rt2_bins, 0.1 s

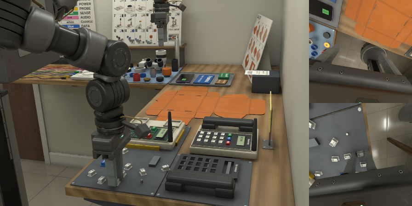R 471 -352 823, 0 0 -100, -15 -99 0, 24. L 494 396 1029, 0 0 -100, 0 -100 0, 110. Base. Camera 691 -1047 1240, -16 94 -31, 99 15 -5

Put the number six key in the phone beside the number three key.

0 128 128 128 128 128 128 227 128 128 128 128 128 128 0 128 128 128
